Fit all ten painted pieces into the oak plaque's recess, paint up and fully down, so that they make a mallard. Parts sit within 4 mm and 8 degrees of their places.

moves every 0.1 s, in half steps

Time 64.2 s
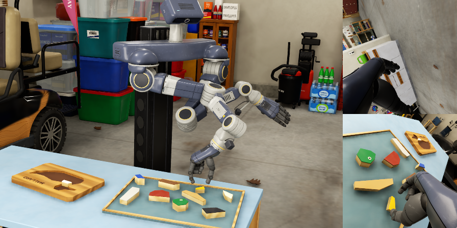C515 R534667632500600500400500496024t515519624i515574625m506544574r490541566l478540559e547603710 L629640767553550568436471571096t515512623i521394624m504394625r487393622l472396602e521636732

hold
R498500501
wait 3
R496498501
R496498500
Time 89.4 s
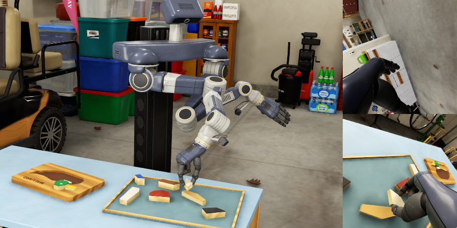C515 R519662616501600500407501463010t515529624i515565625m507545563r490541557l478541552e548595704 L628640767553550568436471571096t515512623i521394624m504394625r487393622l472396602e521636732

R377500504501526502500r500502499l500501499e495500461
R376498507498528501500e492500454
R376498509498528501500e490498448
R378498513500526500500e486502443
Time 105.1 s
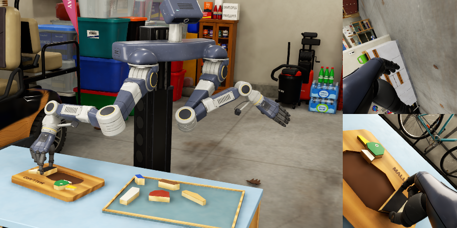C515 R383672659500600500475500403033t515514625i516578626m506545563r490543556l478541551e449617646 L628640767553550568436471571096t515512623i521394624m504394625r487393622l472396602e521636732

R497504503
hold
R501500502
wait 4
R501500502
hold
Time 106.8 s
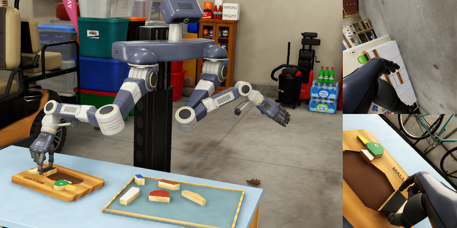C515 R383671659500600500475500403040t515509624i516583625m506545563r490543556l478541551e449616646 L628640767553550568436471571096t515512623i521394624m504394625r487393622l472396602e521636732

R526466483500504500500t500499500m500498507r500499503l500499503
R546462471500508500500t500501500m500499507r500498506l501499505
R564464457500510500500m500500505r500498505e585474470
R589472443500512500500l501499504e619472474
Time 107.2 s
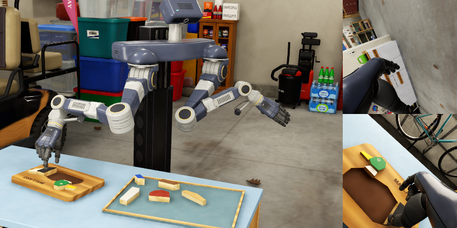C515 R392663652500600500471500404040t515509624i515585626m506543572r490540563l479540557e461612641 L628640767553550568436471571096t515512623i521394624m504394625r487393622l472396602e521637732

R608484435500514500500m500501502r500500502l500500502e650474487
R614492435500516500500r500500502e664472505
R615496438500516500500l500500501e666472528
R618498444500516500500e665466550
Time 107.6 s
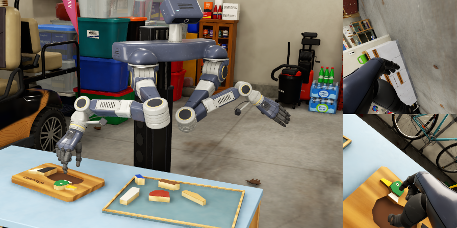C515 R413661639500600500461500408040t515509624i515585626m506544574r490540565l478539559e496606642 L628640767553550568436471571096t515512623i521394624m504394625r487393622l472396602e521637732

R619498448500516500500e658458570
R619500454500516500500e645450586
R621498458500516500500e624444599
R622498461500516500500e605434606
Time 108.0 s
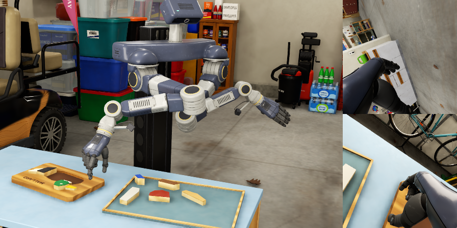C515 R440662628500600500449500414040t515509624i515585626m506544574r490540566l478539560e528595660 L628640767553550568436471571096t515512623i521394624m504394625r487393622l472396602e521637732

R624498465500516500500e581418605
R622500470500518500500e554400592
R620500476500516500500
R602498480500514500500
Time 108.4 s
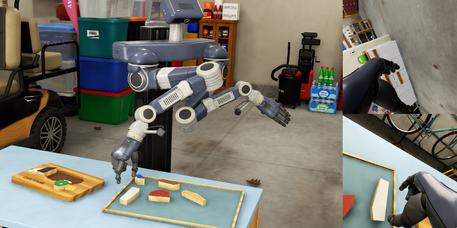C515 R470662620500600501438501422040t515509624i515585626m506544574r490540566l478539560e540574680 L628640767553550568436471571096t515512623i521394624m504394625r487393622l472396602e521637732

R584496483498510501500e508456546
R575496487497508499500e531534567
R588500493500512500500e543592590
R610500494500516500500e536598600
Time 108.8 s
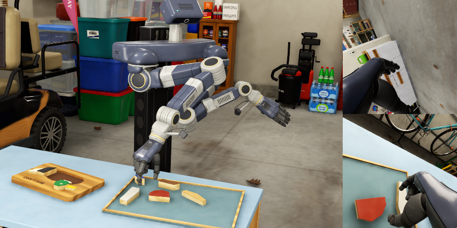C515 R489662617500600500432500426040t515509624i515585626m506544574r490540566l478539560e546577695 L628640767553550568436471571096t515512623i521394624m504394625r487393622l472396602e521637732

R622500498500518500500e518582583 Le499494496
R627504500500518500500e506560558
R617512502500516500500
R599520505499514498500
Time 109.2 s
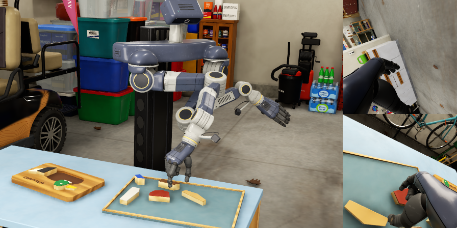C515 R517663617499600500424499435040t515509624i515585626m506544574r490540566l478539560e548592710 L629640767553550568436471571096t515512623i521394624m504394625r487393622l472396602e521637731

R574526507499512498500
R549522504
R527514502501502497500e499504492
R510506503501502497500
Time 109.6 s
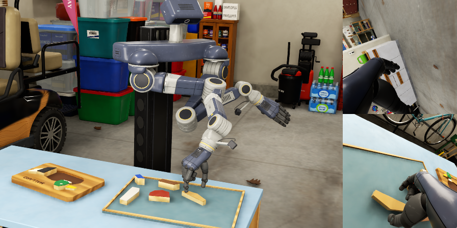C515 R528667617499600500420499440040t515509624i515585626m506544574r490540566l478539560e548598711 L629640767553550568436471571096t515512623i521394624m504394625r487393622l472396602e521636731

hold
hold
hold
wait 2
R496498500
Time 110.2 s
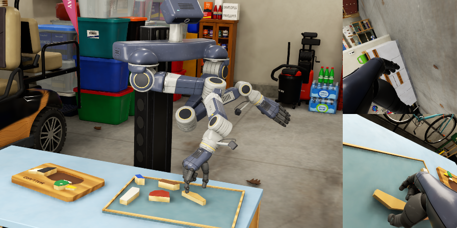C515 R529668618500600500420500440040t515509624i515585626m506544574r490540566l478539560e548597711 L629640767553550568436471571096t515512623i521394624m504394625r487393622l472396602e521636732

hold
hold
R500500500
R500508500t500509500i500492500
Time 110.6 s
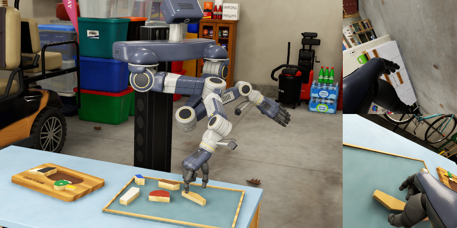C515 R529668617500600500420500440040t515509624i515585626m506544574r490540566l478539560e548597710 L629640767553550568436471571096t515512623i521394624m504394625r487393622l472396602e521636732

R500518500t500511500i500489500
R500526500t500511500i500489500
R498526501t500502500i500497500
R498518501t500507499i500493499m500500498r500500498l501500498
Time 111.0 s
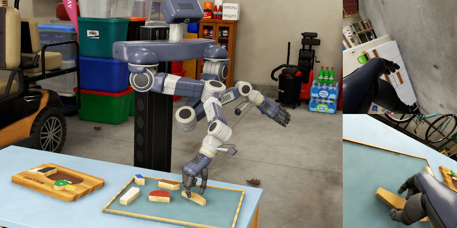C515 R529673617500600500420500440025t515519625i515574626m506544574r490540566l478539560e547601710 L629640767553550568436471571096t515512623i521394624m504394625r487393622l472396602e521636732

R498510501t500499500i500498500m500500501r500500501l501500500
Rt500503499i500493499m500499500r500500499
R501500502t500500501i500501500m500500501r500500501l500500501
Rt500501500
hold
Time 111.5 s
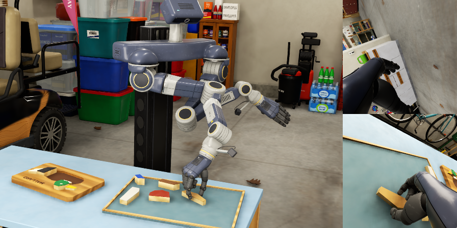C515 R529674617500600500420500440020t515522625i516571625m506543574r490540566l479539559e547602710 L629640767553550568436471571096t515512623i521394624m504394625r487393622l472396602e521636732

Rt500504500i500496500
Rt500505500
hold
Rt500505500i500496500
Rt500501500i500496500
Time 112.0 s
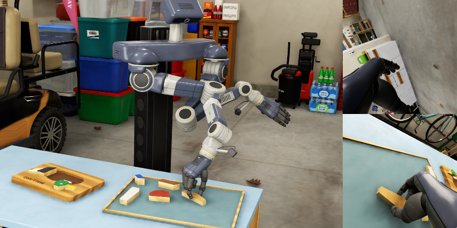C515 R529674617500600500420500440014t515526625i516567626m506544574r490540566l479539560e547602710 L629640767553550568436471571096t515512623i521394624m504394625r487393622l472396602e521636732

Rt500501500i500499500
Rt500506498i500494498m500500499r500500499l500500499
Rt501512497i501490497m500500497r500500497l500500497
R498496501t501513497i501488497l501500497
R498486501t501513497m500500497r500500497e502490499
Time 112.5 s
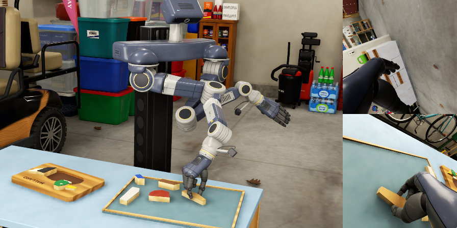C515 R529674617500600500420500440012t515528624i515566625m506544571r490540563l479539557e547602710 L629640767553550568436471571096t515512623i521394624m504394625r487393622l472396602e521636732

R496472501498502501500i502488497m500500497r500500497l501501498e504480499
R486464502500508500500m500500497l501501498
R470460499500516500500m500500497r500500497l500500498
R445462498500530500500m500500497r500500497l500500498
